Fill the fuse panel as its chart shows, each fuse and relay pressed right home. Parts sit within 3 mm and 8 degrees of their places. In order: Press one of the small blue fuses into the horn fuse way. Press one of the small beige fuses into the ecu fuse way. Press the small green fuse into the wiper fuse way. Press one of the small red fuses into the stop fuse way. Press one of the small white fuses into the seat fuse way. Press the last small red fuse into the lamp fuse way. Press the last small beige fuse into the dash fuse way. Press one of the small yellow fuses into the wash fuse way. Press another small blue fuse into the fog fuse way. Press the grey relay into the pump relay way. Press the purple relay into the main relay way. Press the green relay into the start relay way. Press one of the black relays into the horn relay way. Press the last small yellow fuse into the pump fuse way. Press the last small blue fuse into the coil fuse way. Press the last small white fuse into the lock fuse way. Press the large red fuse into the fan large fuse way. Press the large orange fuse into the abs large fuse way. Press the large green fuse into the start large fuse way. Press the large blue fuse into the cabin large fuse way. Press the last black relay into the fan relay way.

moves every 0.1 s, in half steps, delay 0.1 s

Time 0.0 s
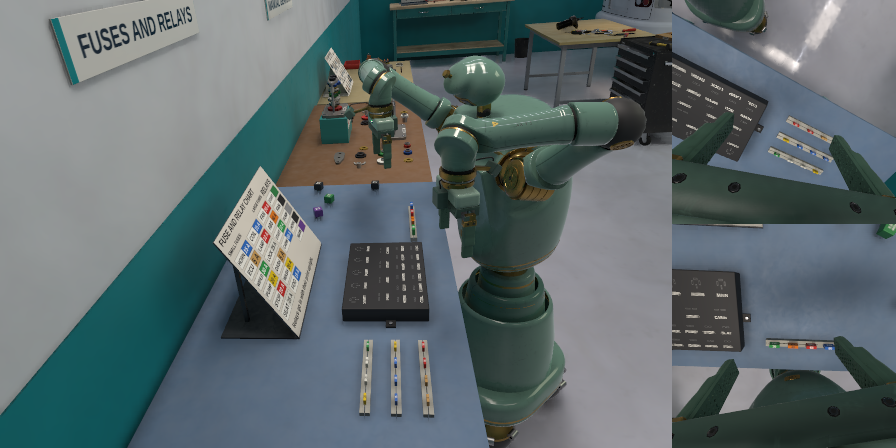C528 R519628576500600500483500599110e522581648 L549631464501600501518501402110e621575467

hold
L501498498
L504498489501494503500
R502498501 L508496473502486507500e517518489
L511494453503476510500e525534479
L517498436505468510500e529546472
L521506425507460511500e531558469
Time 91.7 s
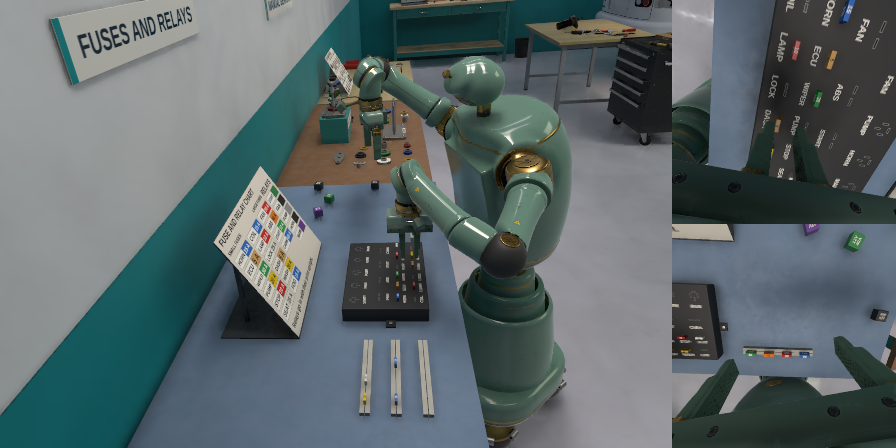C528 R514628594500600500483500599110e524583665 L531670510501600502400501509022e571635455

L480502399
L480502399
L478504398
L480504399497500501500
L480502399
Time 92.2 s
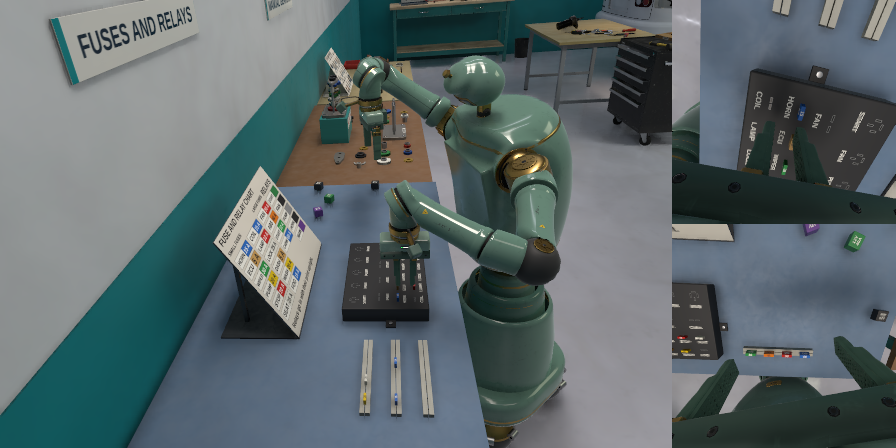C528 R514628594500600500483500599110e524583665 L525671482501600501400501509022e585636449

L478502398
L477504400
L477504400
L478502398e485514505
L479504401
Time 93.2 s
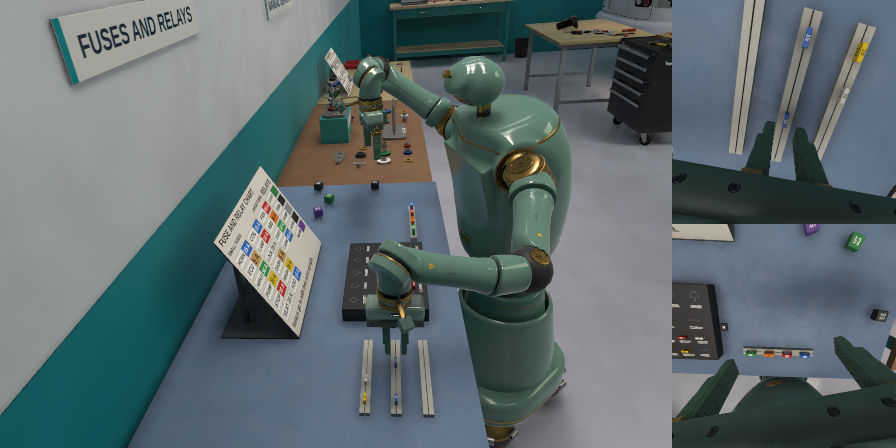C528 R514628594500600500483500599110e524583665 L514680437501600501400501509022e583642451

L500506500497500501500
hold
hold
L500514500
L498528499499500502493
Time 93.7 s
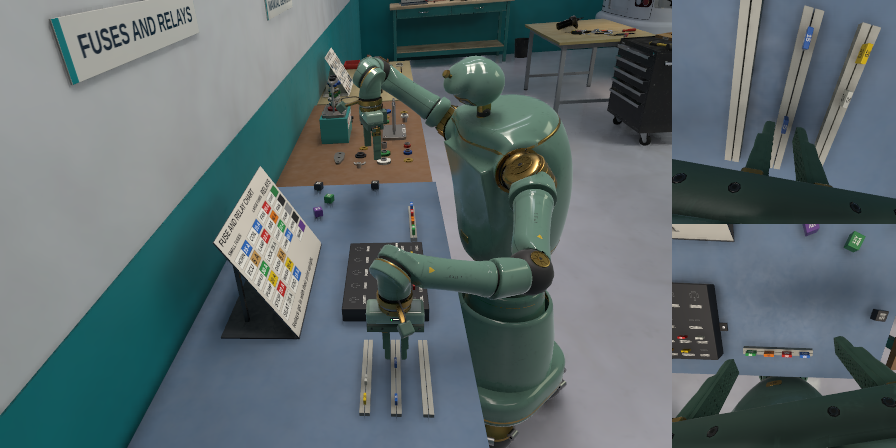C528 R514628594500600500483500599110e524583665 L514683437500600500400500509022e583644451

L499524502
L501510503
L502502501
hold
hold
L500498500500500500485
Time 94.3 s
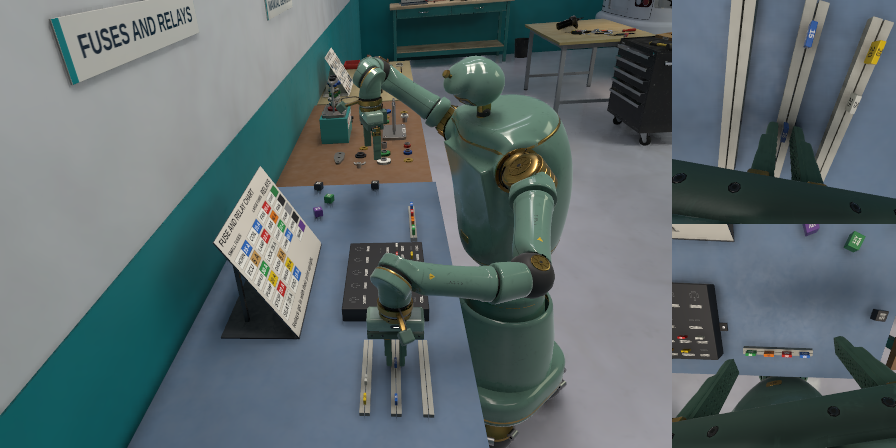C528 R514628594500600500483500599110e524583665 L514687437499600500400499509015e584646451

hold
hold
hold
hold
L502490501
L501476503
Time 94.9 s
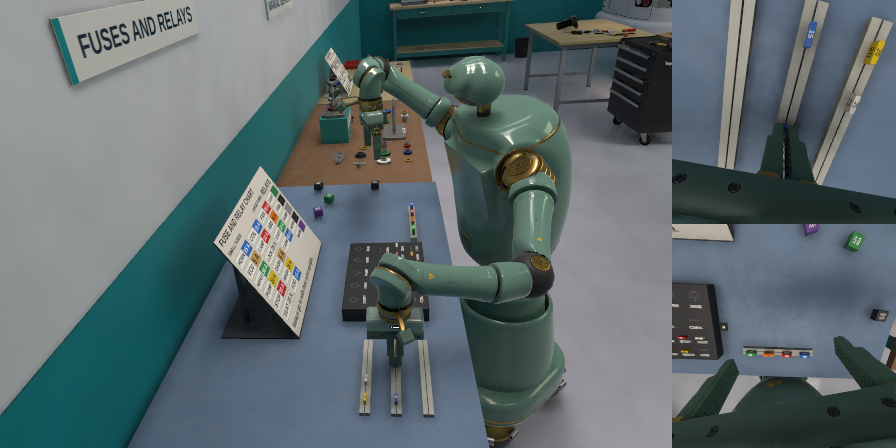C528 R514628594500600500483500599110e524583665 L514686437500600500400500509004e584646451

L502454505
L505436517
L509436544
L516446572
L519468592501500498500
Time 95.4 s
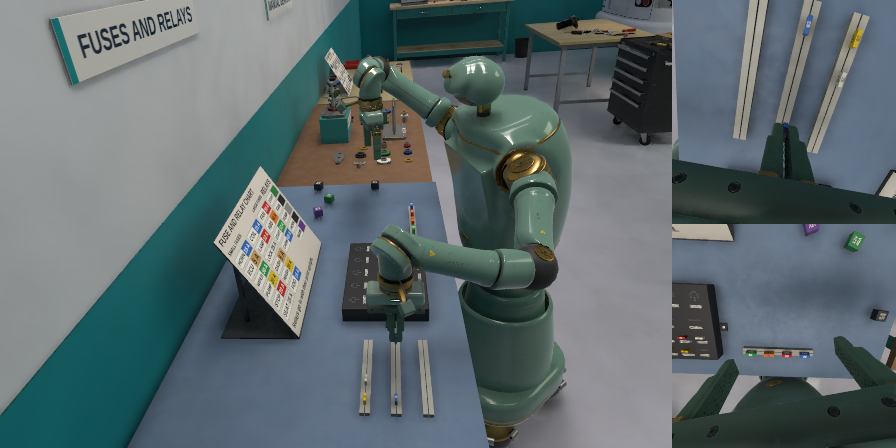C528 R514628594500600500483500599110e524583665 L516671446499600499400499509004e586638449

L522488602
L523498605
L522500606
L522500606
L522500606
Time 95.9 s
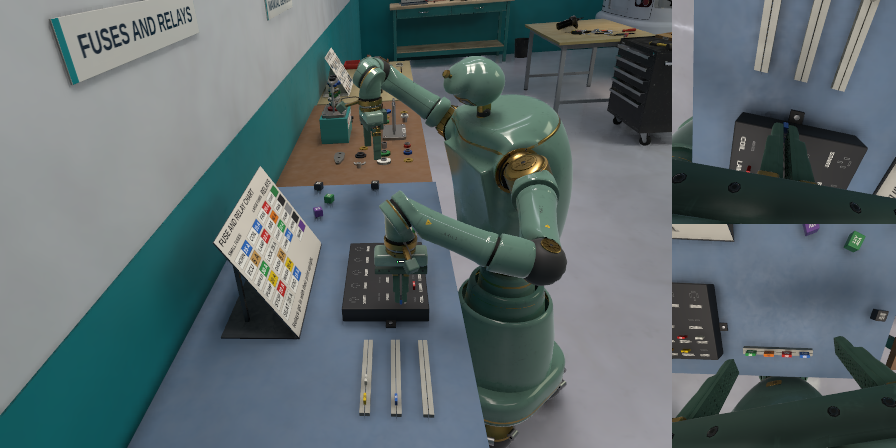C528 R514628594500600500483500599110e524583665 L522670473499600499400500509004e587636448

L522498608
L522498608
L522500606503500499500
L522500606e445504522
L522498608
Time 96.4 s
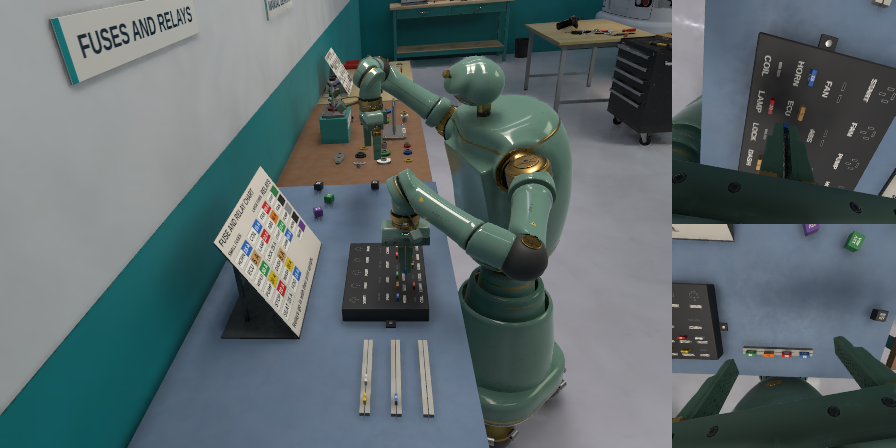C528 R514628594500600500483500599110e524583665 L527670499500600499400500509004e579635451

L522498608
L522498606
L521500606
L520504601
L520510591e435504555
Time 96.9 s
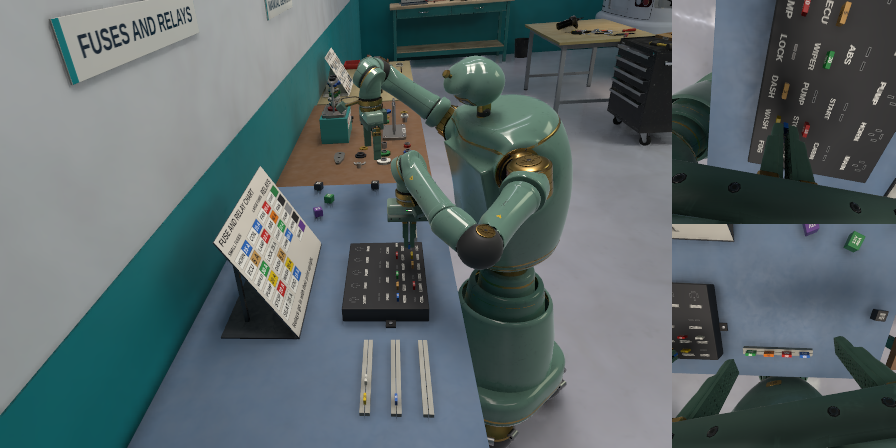C528 R514628594500600500483500599110e524583665 L533670527500600499400500509004e561633461

L514522561
L507530528
L503522510
hold
hold
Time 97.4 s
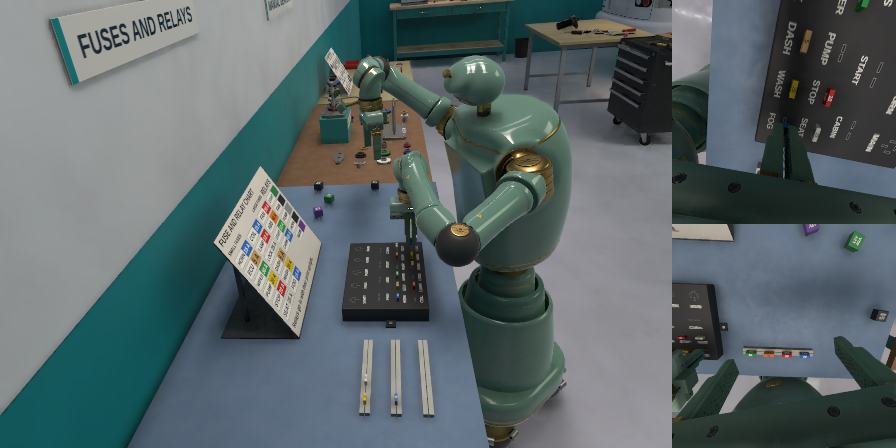C528 R514628594500600500483500599110e524583665 L535675538500600499400500509004e551636469

hold
hold
L503504499503500499500
L503506499
L503508499
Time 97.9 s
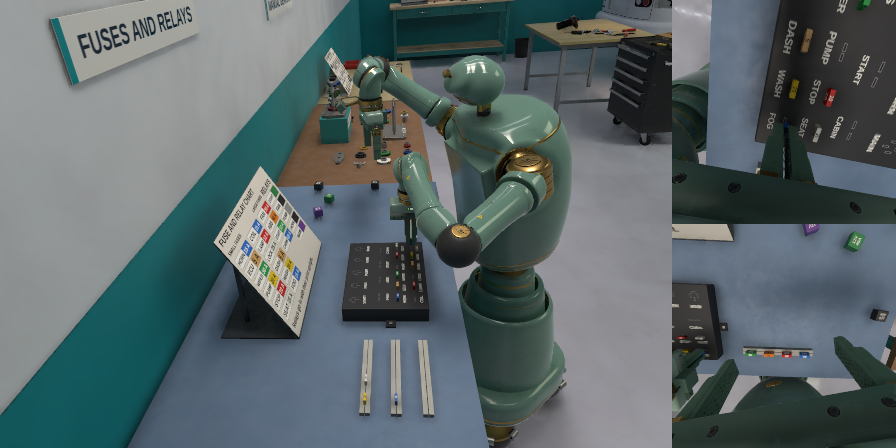C528 R514628594500600500483500599110e524583665 L536675538500600500400500509004e552637469

L502510501
L502510501
L502510501
L502512501
L502514501
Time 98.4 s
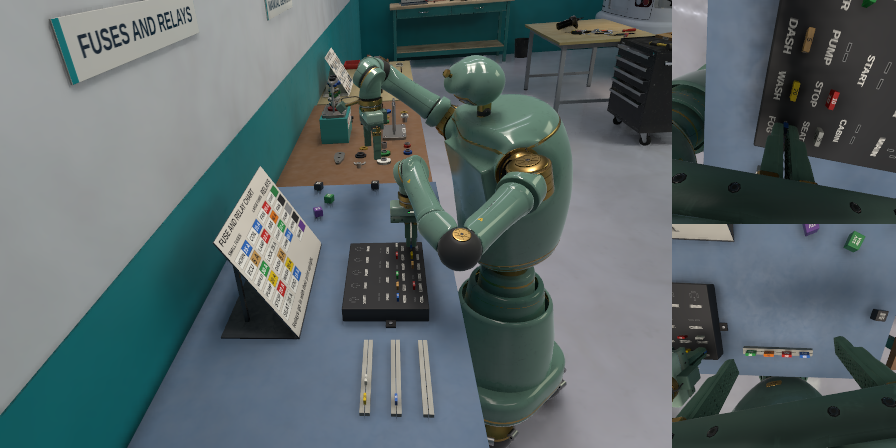C528 R514628594500600500483500599110e524583665 L536677538500600500400500509004e552639469

L502514501
L502514501
hold
hold
hold
L502504501
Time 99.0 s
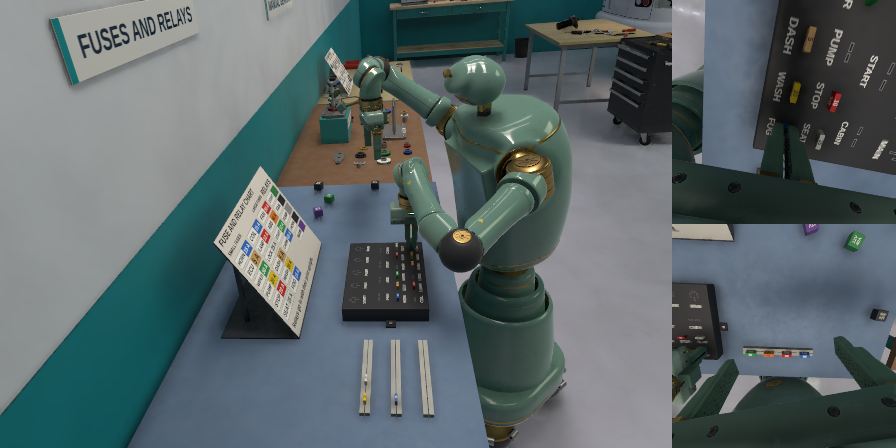C528 R514628594500600500483500599110e524583665 L536678538500600501400500509004e553640469

L502498501
hold
hold
R494502504500508500460 L502498501500500500514
R486506508501518498460 L502500501501500498511
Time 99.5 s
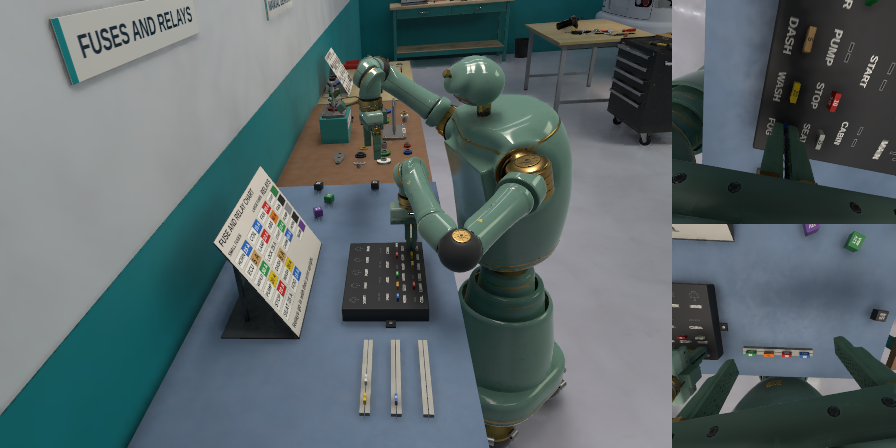C528 R513628594500600500485500599092e524583665 L536678538500600500400500509018e553639469

R481510512501528496460
R475512514500534496478 L500498500500500500500
R471514515500536496500 L500486500
R470516517500538496500 L503472499
R470514517500538496500 L504456489
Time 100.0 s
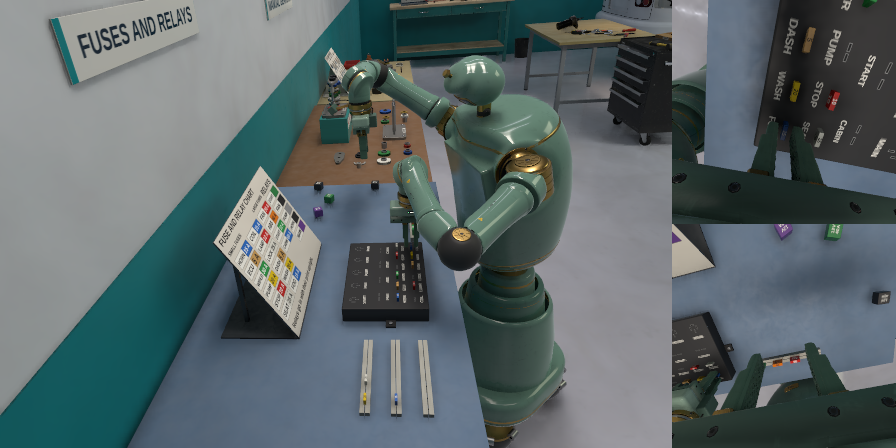C528 R507631598504600499513500599048e523586667 L536677538501600501400501509015e552638469

R473514516500538496500 L507446475e513462481
R474514514500538496500 L512448451
R471514515498538495500 L516452427
R471514515497538497500 L519454415
R471514515499538497500 L519454415497500501500
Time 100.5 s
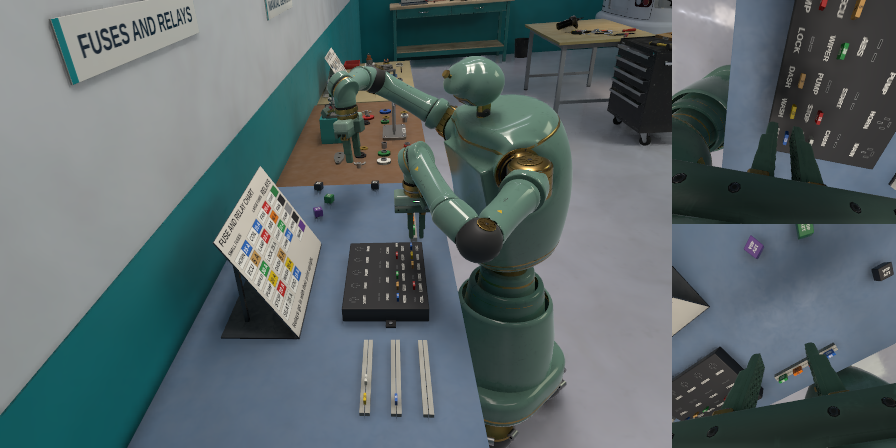C528 R499636602508600496547500588048e522590670 L538663525501600501400500509015e560629461

R469514514497538497500 L519454415
R469514514497536497500 L519456415e589466462
R471514515497536497500 L517462419e588468469
R471514515497538497500 L516472427
R471514515496538499500 L512498451
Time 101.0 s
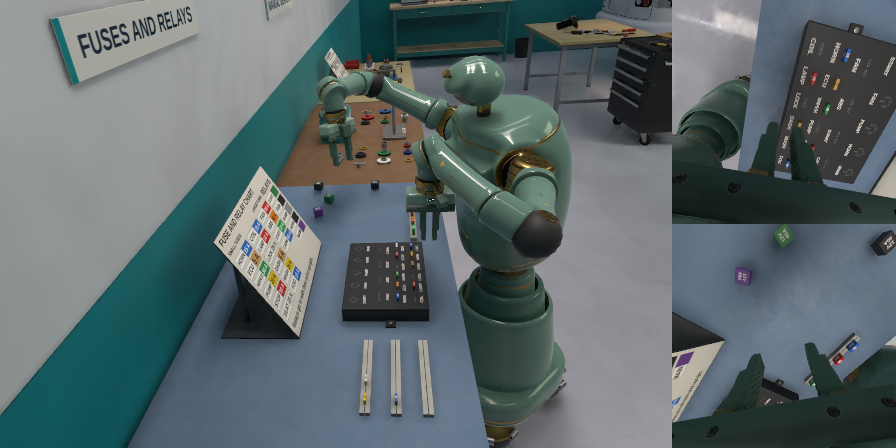C528 R490640607509599489578499563048e520596674 L543651501500600501400500509015e587620448

R469514514496538499500 L506520477
R469514514494538498500 L503518492
R469514514494538498500 L501506498
R469514514496538499500
R469514514496538499500
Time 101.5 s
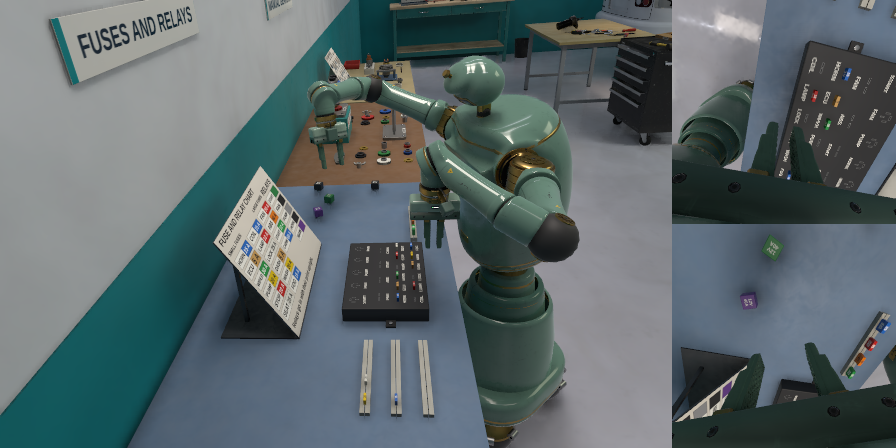C528 R481644610506598482595499531048e520601677 L544654498500600500400500509015e591622447

R469514514496536500500
R469514514496536500500
R468512516496538500500
R467514515496538500500
R469514514496538500500
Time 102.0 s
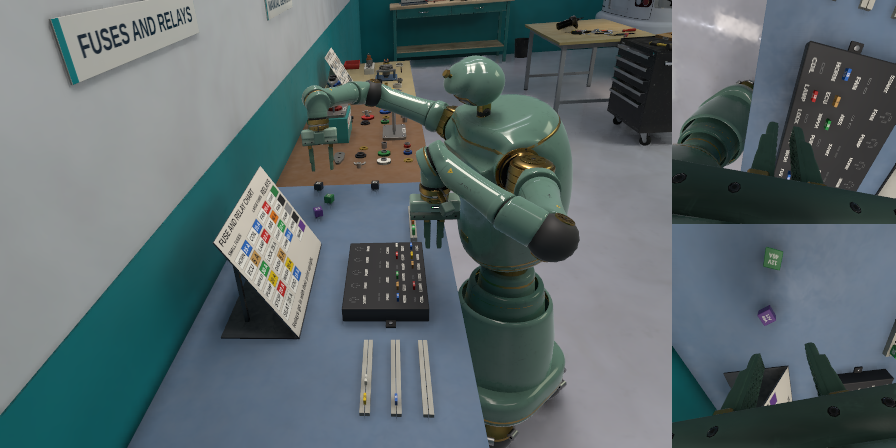C528 R473648614500597478600499499048e520604680 L544654498500600500400500509015e591622447

R469514514495538502500
R468514516495538502500
R467514515495538502500
R467514515495538502500
R467512515495538502500
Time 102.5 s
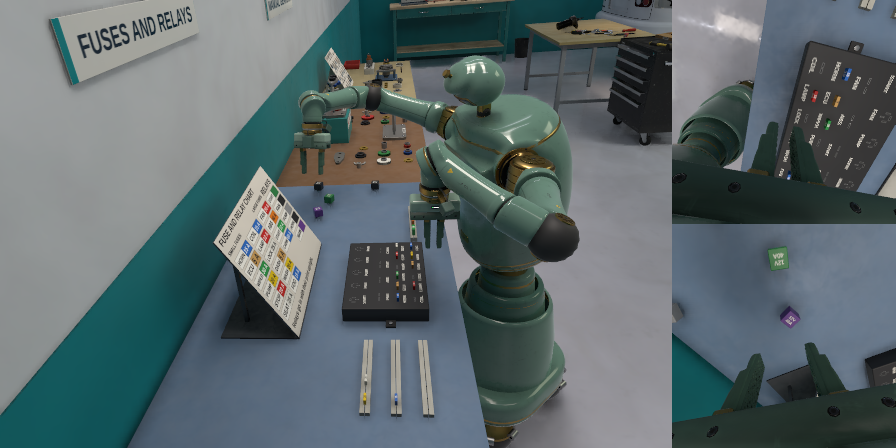C528 R464652618491596475593500463048e520609682 L544654498500600500400500509015e591622447

R468514518495538502500
R468514518497536503500
R466514517497536503500
R467514515497538503500
R468514518496538505500
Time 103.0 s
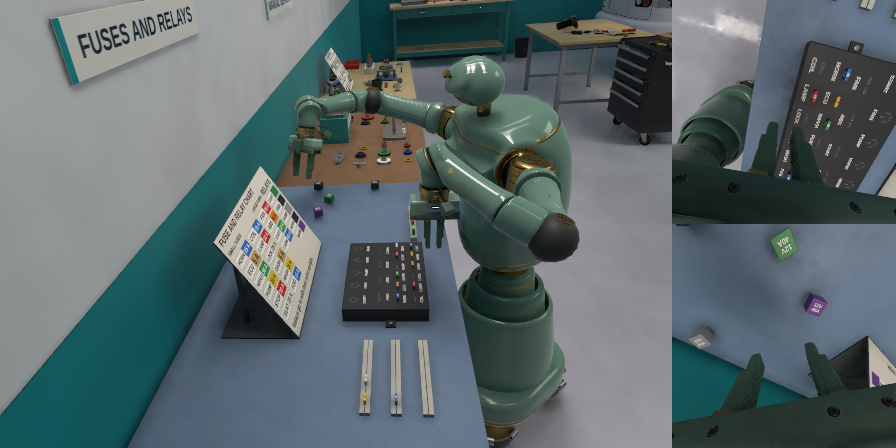C528 R454656623480595476574499433048e520612683 L544654498500600500400500509015e591622447

R468512518496538505500
R468514518498538506500
R468514518498538506500
R468514518498538506500
R467512520498538506500
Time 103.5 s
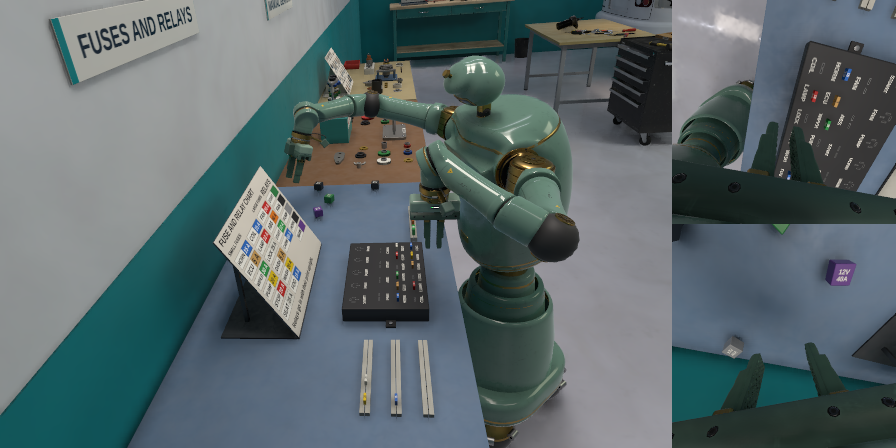C528 R445661628468593483545499411048e519615683 L544654498500600500400500509015e591622447

R467512520499538504500
R468514518499538504500
R470514519500538506500
R469514520500538506500
R469512520500536506500
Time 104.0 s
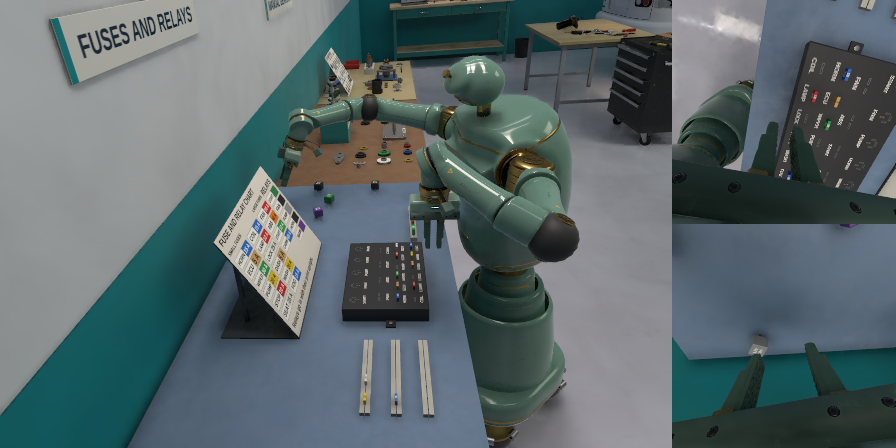C528 R436665634460592495511499401048e517617679 L544654498500600500400500509015e591622447

R469514520502538505500
R469514520502538505500
R469514520502538505500
R471514521500538506500
R472514519502538507500
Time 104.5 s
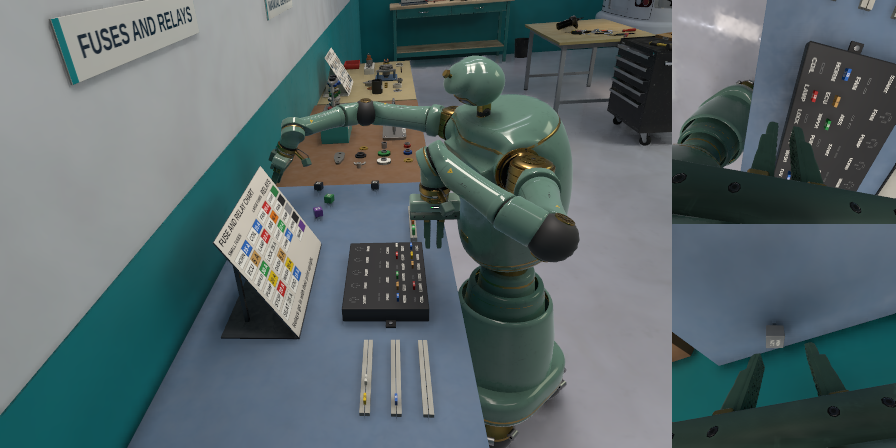C528 R427669639457590511475500403048e513619672 L544654498500600500400500509015e591622447

R473514520502536505500
R474520518503532503500
R483530511501522503500
R494536504501510503500
R499524504
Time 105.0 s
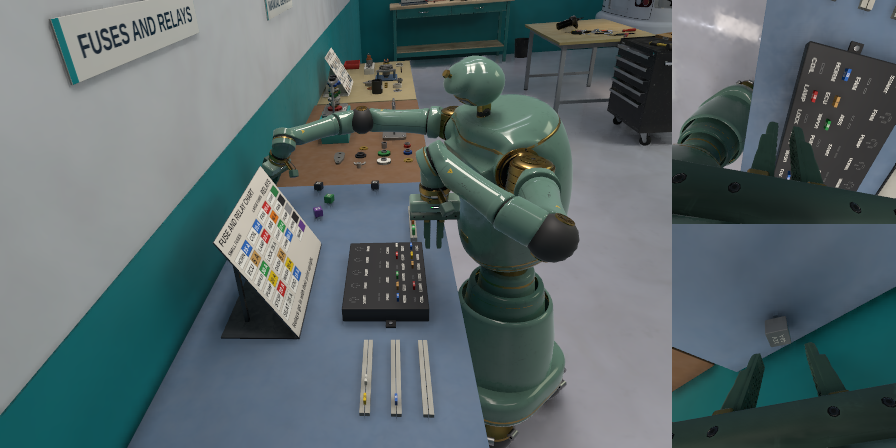C528 R421675644459588524449500414048e509622661 L544655498500600500400500509015e591622447

hold
R501498498500500500500
R503498499
hold
R506504500
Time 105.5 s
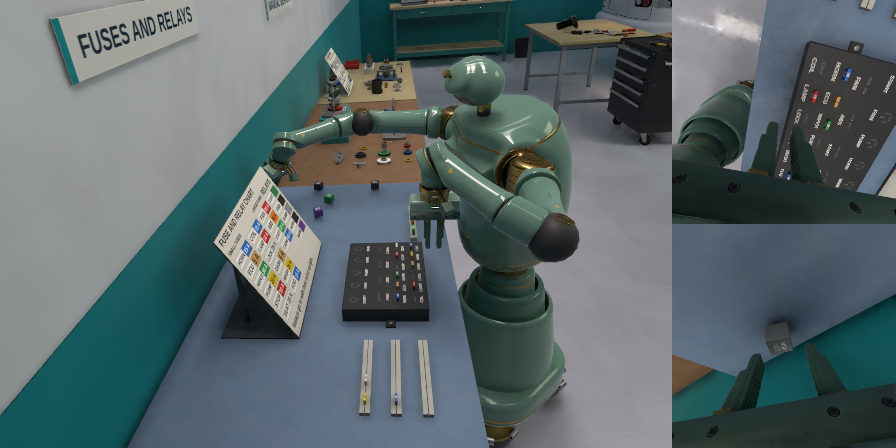C528 R421677644459588524449500414048e509624661 L544654498500600500400500509015e591622447

R511512498
R509524499
R502532501502500501490
R500524500
R502512501
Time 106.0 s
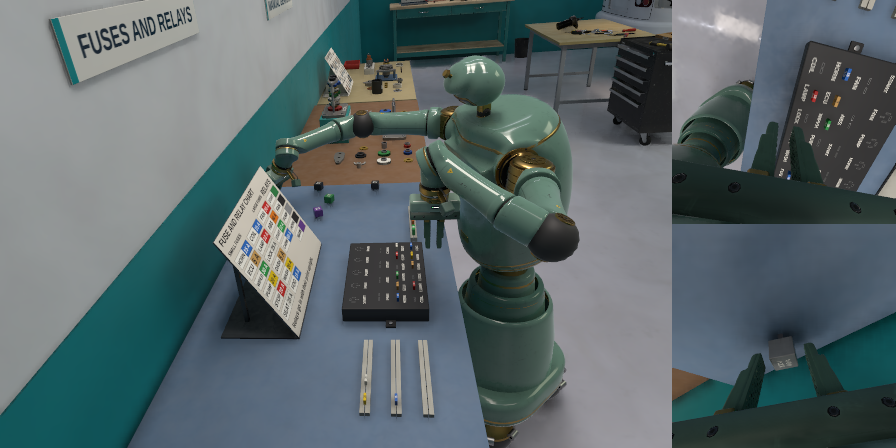C528 R422683643459588525449501414038e510626662 L544654498500600500400500509015e591622447

hold
hold
R500498500498500499462
hold
hold
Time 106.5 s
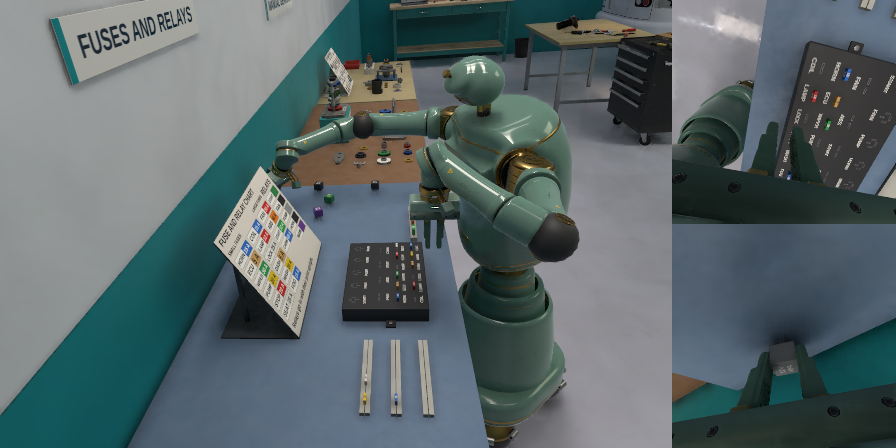C528 R422684644459588524449500414027e510627662 L544654498500600500400500509015e591622447

hold
hold
R502484501
R503468499
R505448493502496501500
R513436481502492501500
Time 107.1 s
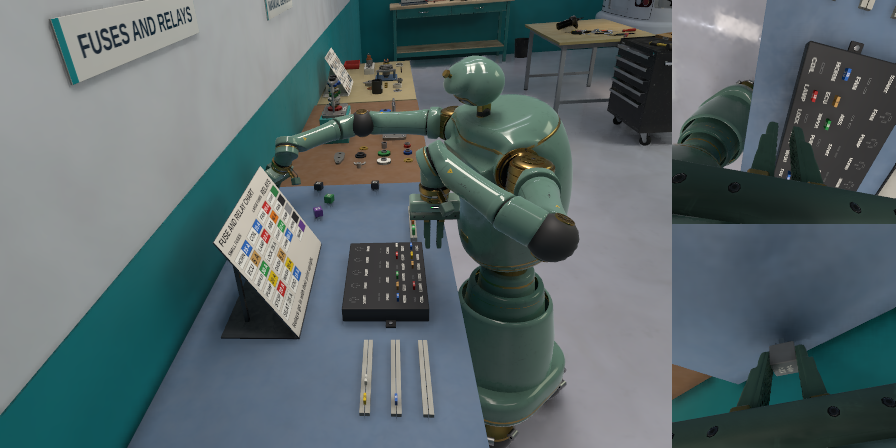C528 R423680643459588524449500414027e510626662 L544654498500600500400500509015e591622447

R531446456500480500500
R547468430500470500500
R556484418500464500500
R560494413498462499500
R561496412499462497500
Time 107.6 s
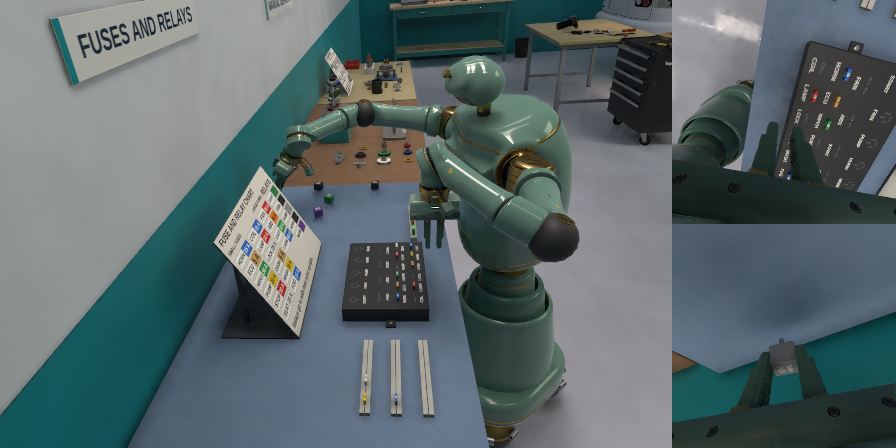C528 R433670627453587514472500404027e512619668 L544655498500600500400500509015e591622447

R560496413499462497500e501488498
R561498412500462500500
R561498412500462500500
R561498412499462497500
R561496412499464497500
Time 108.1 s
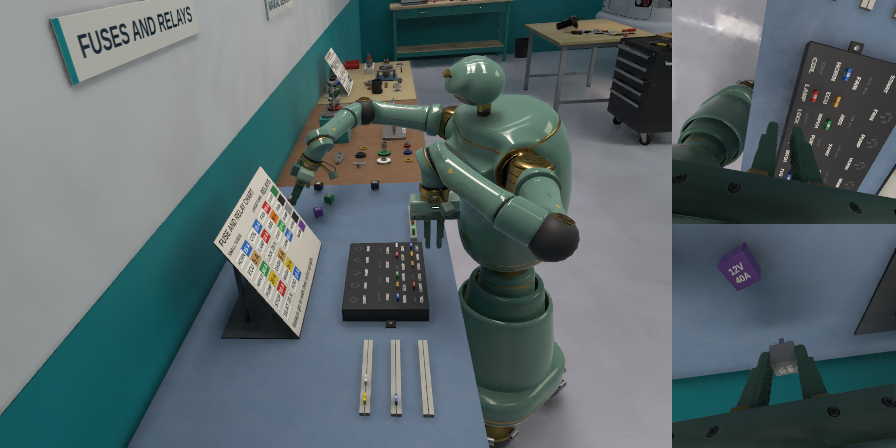C528 R449669603452588497507501400027e512616667 L544654498500600500400500509015e591622447

R560496413500464500500
R560496413500462500500
R555496414498462499500
R553496415498462499500
R548496416500462500500
